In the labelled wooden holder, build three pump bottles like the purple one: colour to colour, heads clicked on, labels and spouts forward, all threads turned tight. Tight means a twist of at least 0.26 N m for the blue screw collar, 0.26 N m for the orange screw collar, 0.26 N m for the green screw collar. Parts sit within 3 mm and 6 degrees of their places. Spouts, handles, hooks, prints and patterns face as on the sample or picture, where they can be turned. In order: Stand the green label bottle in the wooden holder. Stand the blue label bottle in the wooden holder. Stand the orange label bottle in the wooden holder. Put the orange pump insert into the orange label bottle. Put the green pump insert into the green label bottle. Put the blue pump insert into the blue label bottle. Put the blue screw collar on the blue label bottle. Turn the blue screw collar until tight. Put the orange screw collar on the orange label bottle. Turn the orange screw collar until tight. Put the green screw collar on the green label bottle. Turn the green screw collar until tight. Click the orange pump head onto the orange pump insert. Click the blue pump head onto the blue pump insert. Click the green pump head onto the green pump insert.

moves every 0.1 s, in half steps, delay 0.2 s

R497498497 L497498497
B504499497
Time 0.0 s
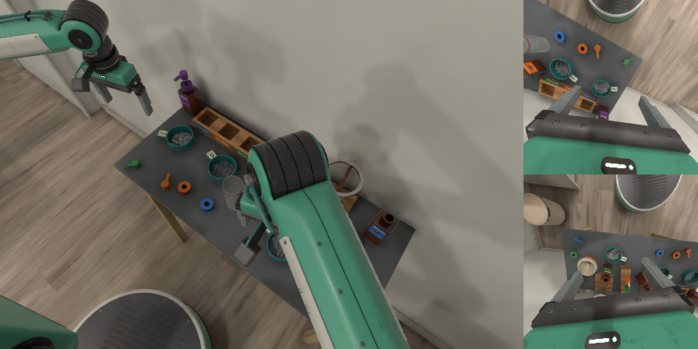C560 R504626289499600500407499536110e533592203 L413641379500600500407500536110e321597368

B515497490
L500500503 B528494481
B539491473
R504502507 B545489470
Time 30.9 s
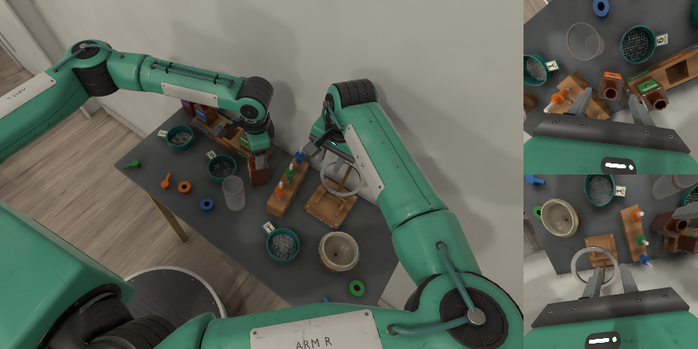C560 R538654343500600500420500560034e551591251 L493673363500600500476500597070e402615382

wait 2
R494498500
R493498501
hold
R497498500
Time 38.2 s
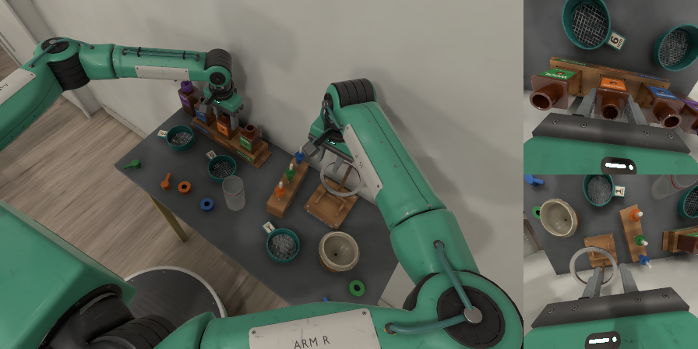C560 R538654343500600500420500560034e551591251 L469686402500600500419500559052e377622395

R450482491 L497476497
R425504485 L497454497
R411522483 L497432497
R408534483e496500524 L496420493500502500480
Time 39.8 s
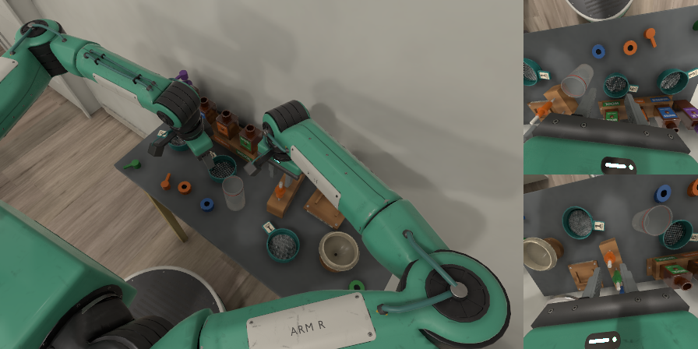C560 R509664338500600500420500560034e550592257 L458669352510599507445500584054e374613396

L488576452501516496500
L493582470501516496500
L496580484501512496500
L497568494500508497500
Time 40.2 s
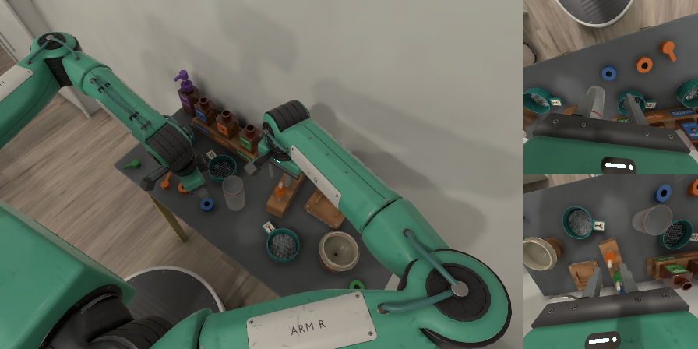C560 R510665338500600500420500560034e550592257 L456685341514599507457500590054e377622395

L499550499500506497500
L497532500
L497516500
hold
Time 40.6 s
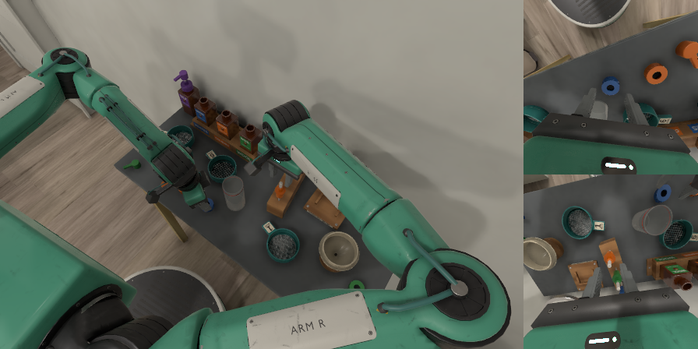C560 R510664338500600500420500560034e550592257 L456697340516599507461500592054e376629394

L497500500
hold
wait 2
R497514497
R497532494
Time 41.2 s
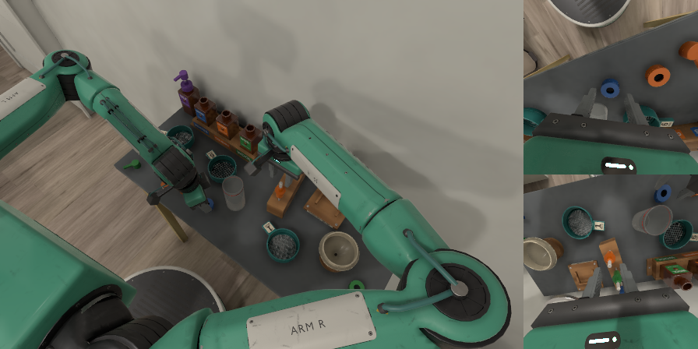C560 R510664338500600500420500560034e550592257 L456698340516599507461500592054e376630394

R497544494 L499498499
R499544499
R497534500
R497522500
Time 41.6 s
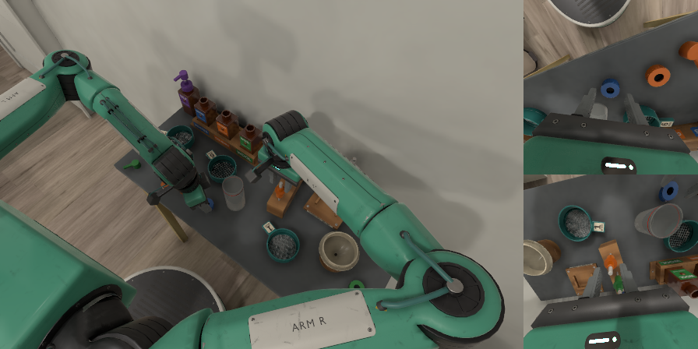C560 R510674338500600500420500560034e551596258 L456698340516599507461500592054e376630394

hold
hold
R497498500
R497498500500500500476
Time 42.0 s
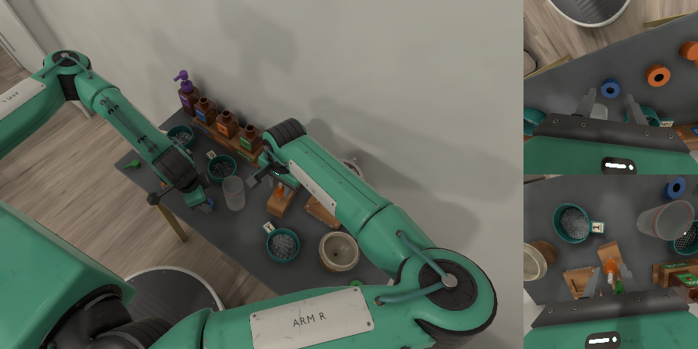C560 R510677338500600500420500560034e551597258 L456698340516599507461500592054e376630394

hold
hold
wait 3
R499474499
R499448499e497476494
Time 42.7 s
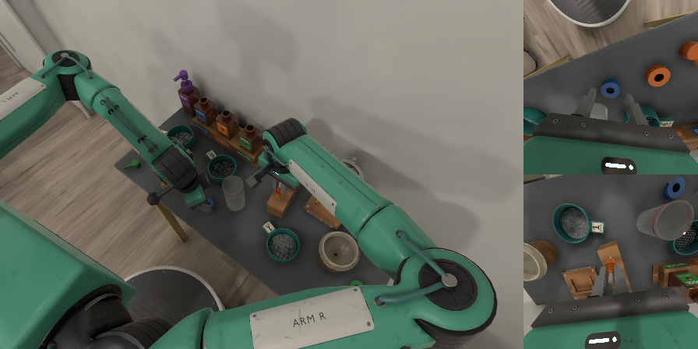C560 R510677338500600500420500560013e551597258 L456698340516599507461500592054e376630394

R496426499e494466494
R493414501e493466496
R485420519e487468519
R471432541
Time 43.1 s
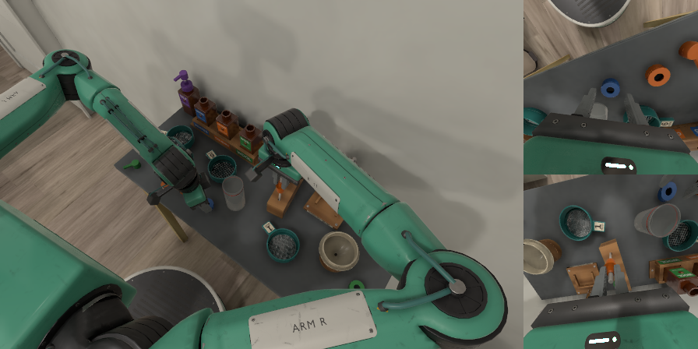C560 R509662338500600501420500560013e550591256 L456698340516599507461500592054e376630394

R454446570
R440456590
R433464597e452474607
R433468600e443476604
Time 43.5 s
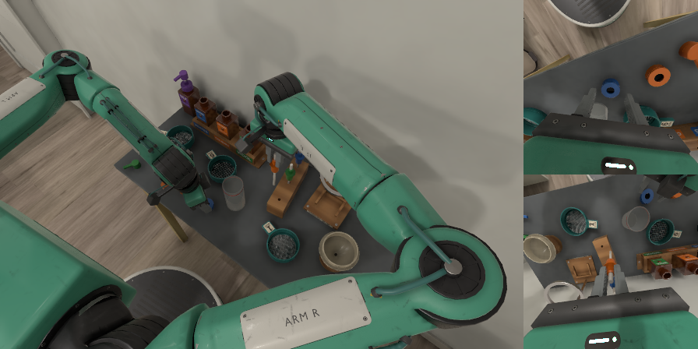C560 R501650352500600500420500560013e544584271 L456698340516599507461500592054e376630394

R433472600e439486602
R435474598e435492598
R435472598e427494594
R435474598e423500590
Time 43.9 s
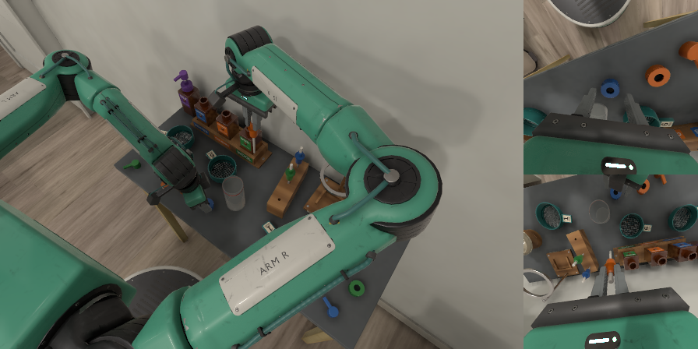C560 R489644372500600500420500560013e531580294 L456698340516599507461500592054e376630394

R437480593e422506583
R443486584503500500500e424510574
R458498563e440514556
R472506543
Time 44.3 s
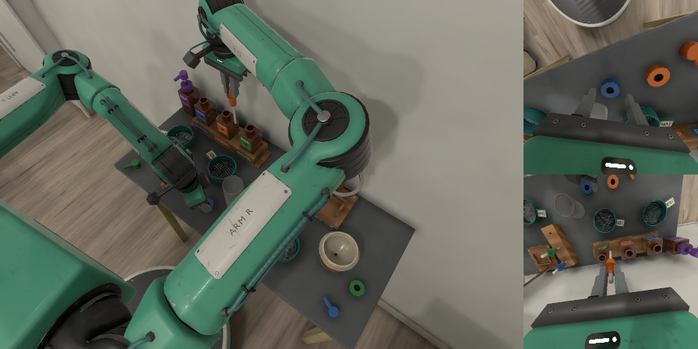C560 R474639395500600500420500560013e514580312 L456698340516599507461500592054e376630394

R487514521
R497514506
R501510499
hold
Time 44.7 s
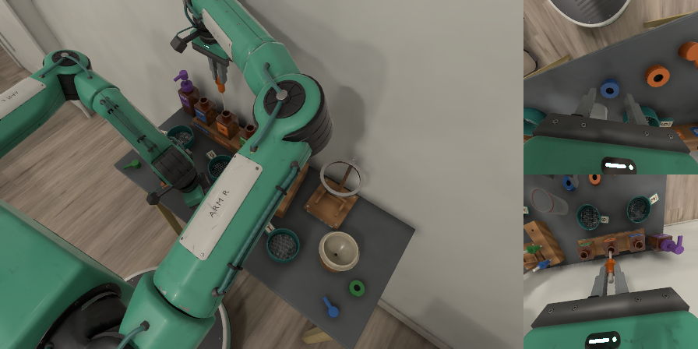C560 R470642402500600501420500560013e509582317 L456698340516598507461500592054e376630394

R500500497
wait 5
R500498497
R501498496
hold
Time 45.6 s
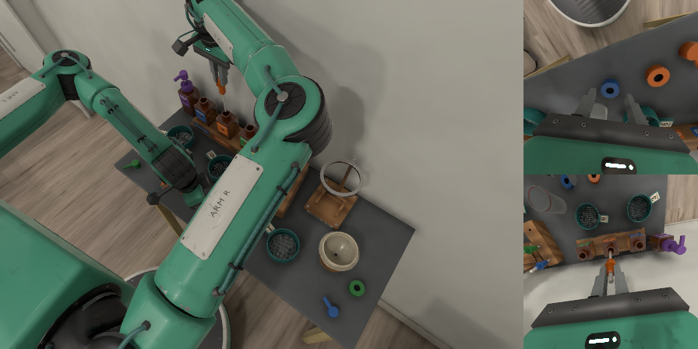C560 R470643402500600501420500560013e509583317 L456698340516598507461500592054e376630394

hold
hold
R499522499
R497548500
R500572500
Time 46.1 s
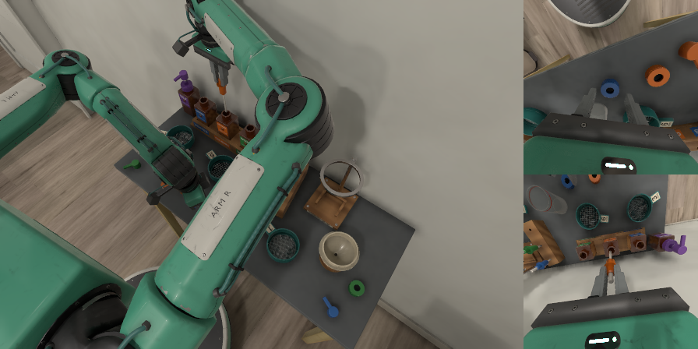C560 R471643402500600501420500560013e509584317 L456698340516598507461500592054e376630394

R500584500
R499576499
R497560497
R499546496e499524507
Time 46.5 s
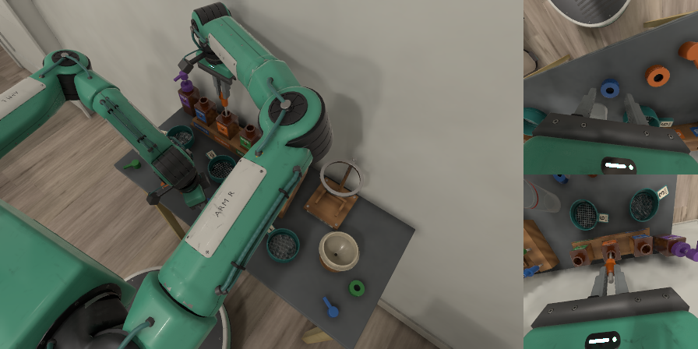C560 R471660402500600500420500560013e511592319 L456698340516599506461500592054e376630394

R500536497e497516506
R499528499
R499524499
R499514499
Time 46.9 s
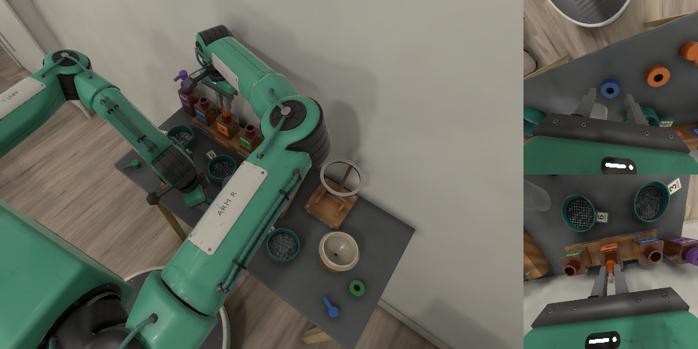C560 R470671402500600501420500560013e511596320 L456698340516598507461500592054e376630394

R500504497
hold
hold
hold
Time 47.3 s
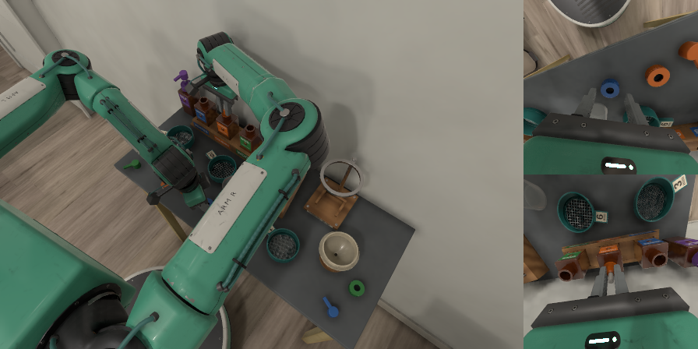C560 R471673402500600501420500560013e511597320 L456698340516598507461500592054e376630394

R499500499500500500515
hold
hold
hold
R500484497
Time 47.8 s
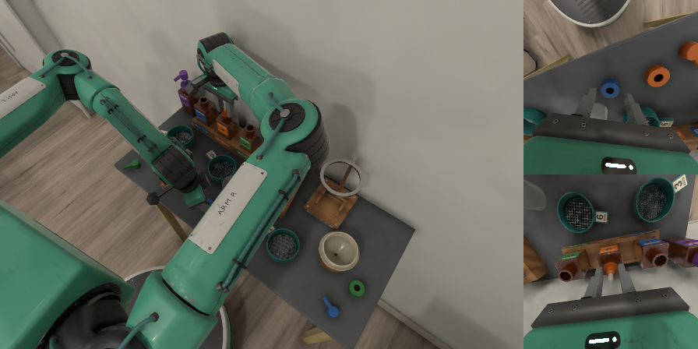C560 R470673402500600501420500560028e511597320 L456698340516598507461500592054e376630394

R500464497
R500448497
R503438494
R517440480500500500506
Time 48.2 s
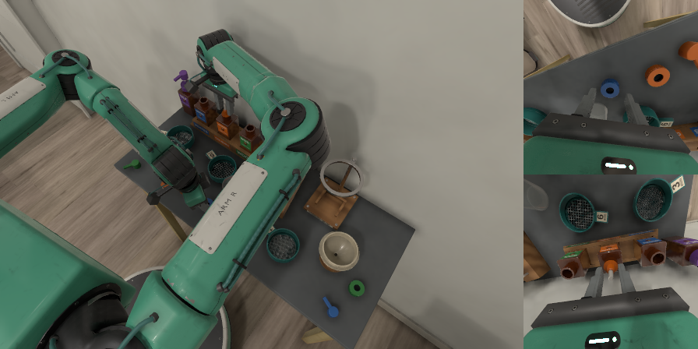C560 R471668402500600501420500560028e511594319 L456698340516598507461500592054e376630394

R538454456
R560470436
R574486421e569482430
R580496416
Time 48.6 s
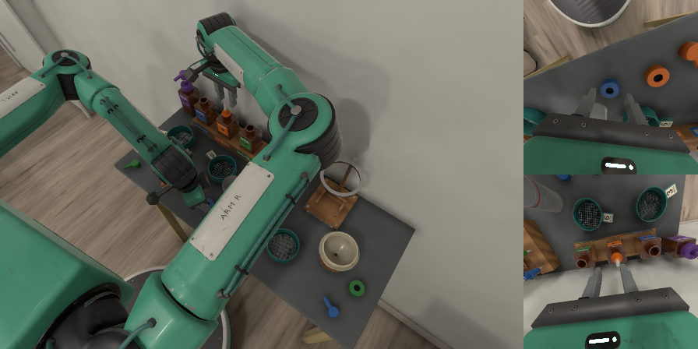C560 R478657393500600501420499560034e520588311 L456698340516598506461500592054e376630394

R578500414
R578504414
R578506414
R577506416e551506413
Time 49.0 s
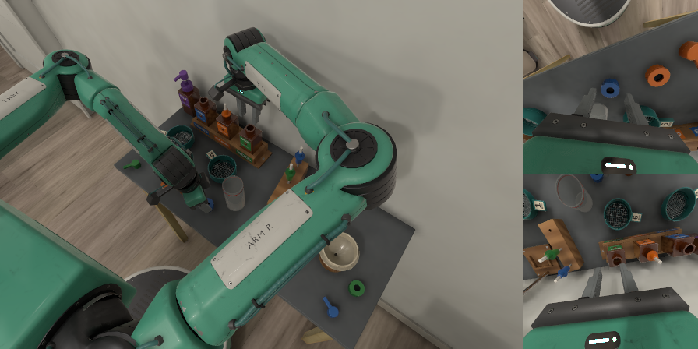C560 R494657377500600501420499560034e535587291 L456698340516598507461500592054e376630394

R576508420e543506416
R564512429e535512428
R550516443
R535518461
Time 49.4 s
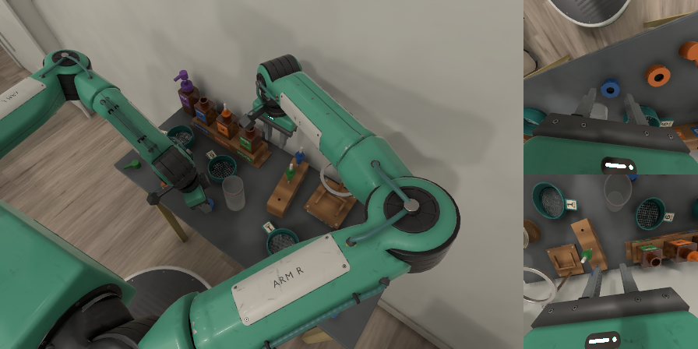C560 R510659359500600501420499560034e545589271 L456698340516598507461500592054e376630394

R518520479
R506516491
R500508497499500499500
hold
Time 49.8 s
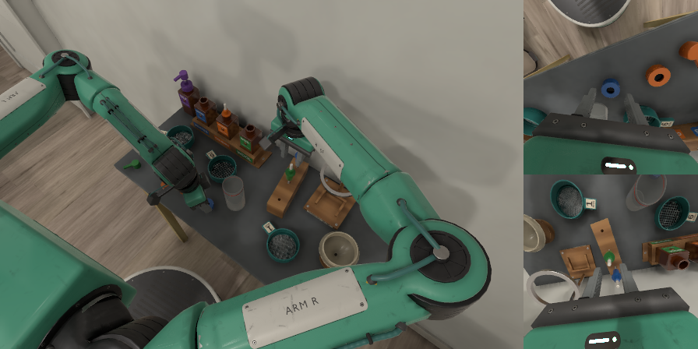C560 R517663351499600501420499560034e548591265 L456698340516599507461500592054e376630394

hold
hold
hold
R494498500
hold
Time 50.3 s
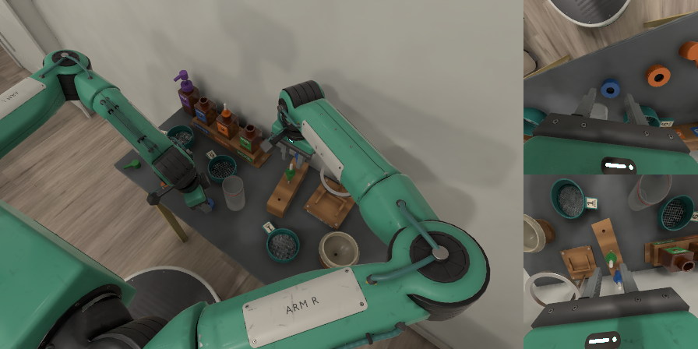C560 R517664351500600500420500560034e548592265 L456698340516599507461500592054e376630394

hold
R497498500
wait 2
R497514497
R497532497
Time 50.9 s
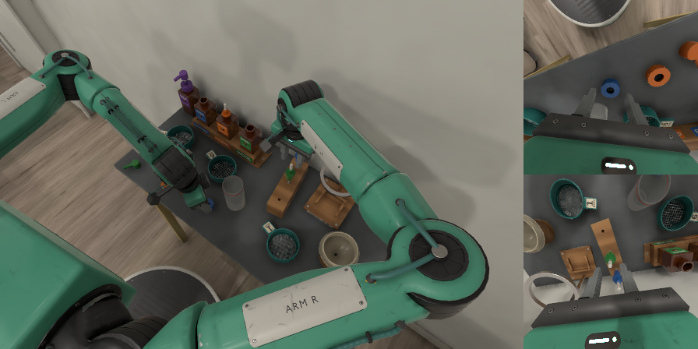C560 R517664352500600500420500560034e548592266 L456698340516599507461500592054e376630394

R499544499
R499546499
R497536497e497512514
R496522499
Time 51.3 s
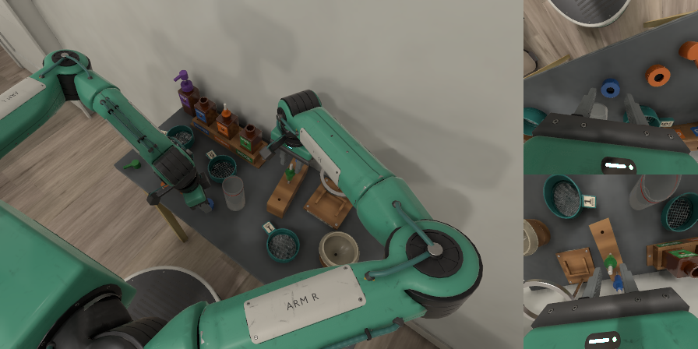C560 R517674351500600500420500560034e549596267 L456698340516599507461500592054e376630394

R497508500
hold
hold
R497498500500500500476
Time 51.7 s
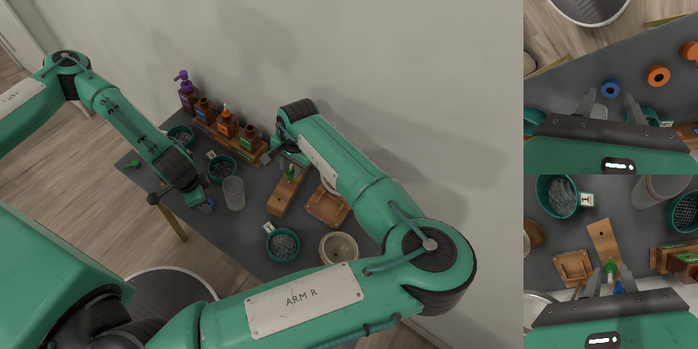C560 R517676351500600500420500560034e548596268 L456698340516599507461500592054e376630394

hold
hold
hold
hold
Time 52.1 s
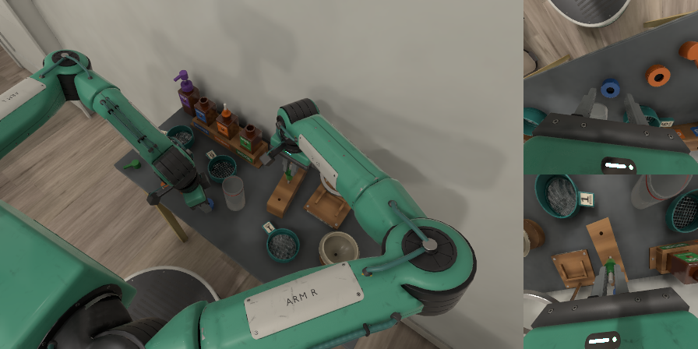C560 R517677352500600500420500560013e548596268 L456698340516599507461500592054e376630394

hold
R499474499
R499448499
R496426499
R493412501
R483414517e485462519
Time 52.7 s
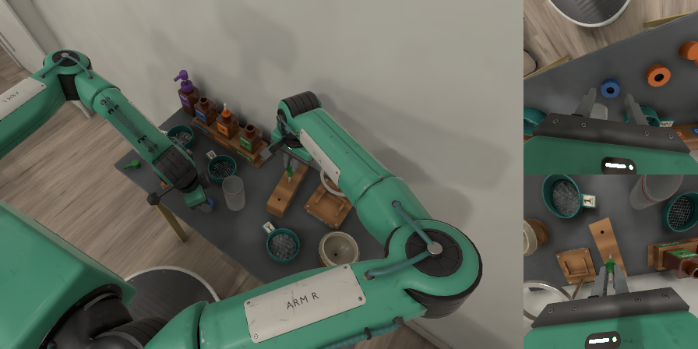C560 R517667351500600501420500560013e548593266 L456698340516599507461500592054e376630394

R468426536e476462541
R450436560e465466567
R436444577e454472587
R427450586e446476595
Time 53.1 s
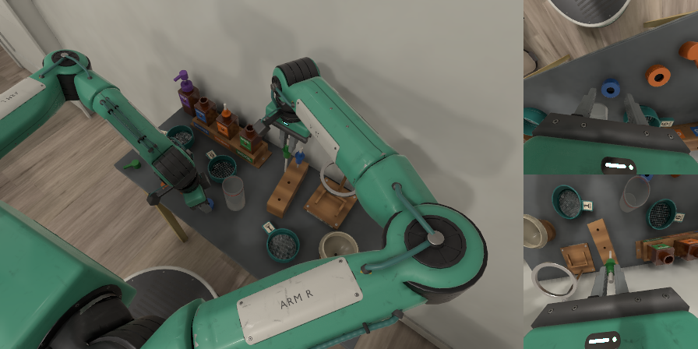C560 R511651359500600500420500560013e544585273 L456698340516599507461500592054e376630394

R427458586e442482594
R432464579e441488585
R437474570e443494576
R451488556
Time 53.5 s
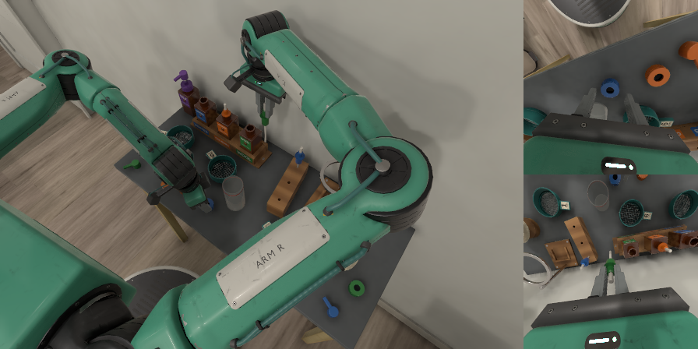C560 R496641378500600500420500560013e532580293 L456698340516599507461500592054e376630394

R468502539
R485510519
R493512504
R499508499
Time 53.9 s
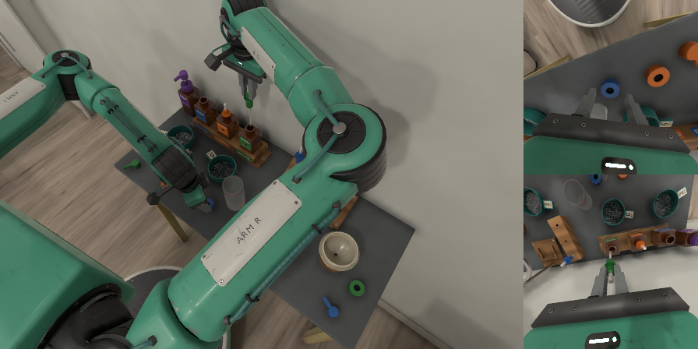C560 R489641388500600500420500560013e524580302 L456698340516598507461500592054e376630394

R500504497
hold
hold
hold
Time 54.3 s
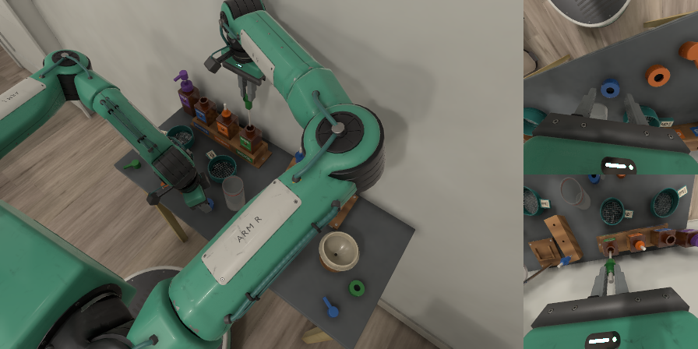C560 R489643388500600500420500560013e525581302 L456698340516598507461500592054e376630394

hold
hold
hold
R500498497
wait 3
R499522499
R499548499
